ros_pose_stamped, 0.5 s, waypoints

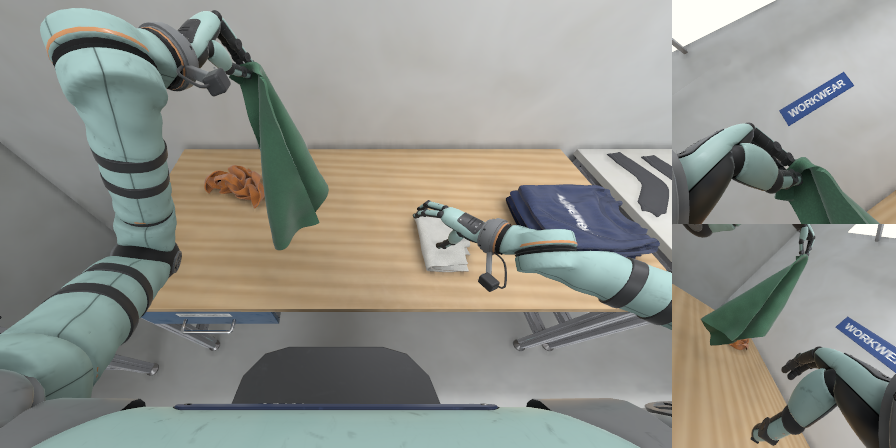R 385 -206 1088, 36 30 -88, 68 56 47, 70, tips 12 -2 104, 18 81 105, 3 80 106. L 506 144 1368, 61 -33 -72, -76 -2 -65, 1, tips 14 -28 106, 20 -42 105, 2 -41 106. Base. Head 0 53. Camera 71 -1 1529, 60 0 -80, 0 -100 0
right_pose: {position: {x: 0.3849, y: -0.2059, z: 1.0877}, orientation: {x: 0.411, y: 0.878, z: 0.220, w: 0.104}}
right_gripper: {position: 0.0699}
right_thumb: {thumb_x: 0.0124, thumb_y: -0.0019, thumb_z: 0.1045}
right_index: {index_x: 0.0177, index_y: 0.0807, index_z: 0.1052}
right_middle: {middle_x: 0.0034, middle_y: 0.0804, middle_z: 0.1055}
left_pose: {position: {x: 0.5057, y: 0.1437, z: 1.3683}, orientation: {x: -0.620, y: 0.689, z: -0.352, w: 0.129}}
left_gripper: {position: 0.0010}
left_thumb: {thumb_x: 0.0139, thumb_y: -0.0278, thumb_z: 0.1057}
left_index: {index_x: 0.0202, index_y: -0.0419, index_z: 0.1055}
left_middle: {middle_x: 0.0019, middle_y: -0.0410, middle_z: 0.1063}
base: {forward: 0.0000, left: 0.0000, turn_left: 0.000}
head: {pan: 0.000, tilt: 0.920}

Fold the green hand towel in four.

right_pose: {position: {x: 0.3849, y: -0.2064, z: 1.0876}, orientation: {x: 0.412, y: 0.879, z: 0.217, w: 0.102}}
right_gripper: {position: 0.0695}
right_thumb: {thumb_x: 0.0124, thumb_y: -0.0018, thumb_z: 0.1045}
right_index: {index_x: 0.0176, index_y: 0.0804, index_z: 0.1050}
right_middle: {middle_x: 0.0035, middle_y: 0.0801, middle_z: 0.1053}
left_pose: {position: {x: 0.5057, y: 0.1432, z: 1.3685}, orientation: {x: -0.619, y: 0.689, z: -0.354, w: 0.129}}
left_gripper: {position: 0.0000}
left_thumb: {thumb_x: 0.0144, thumb_y: -0.0466, thumb_z: 0.0994}
left_index: {index_x: 0.0164, index_y: -0.0301, index_z: 0.1006}
left_middle: {middle_x: 0.0037, middle_y: -0.0339, middle_z: 0.1025}
base: {forward: 0.0000, left: -0.0003, turn_left: 0.000}
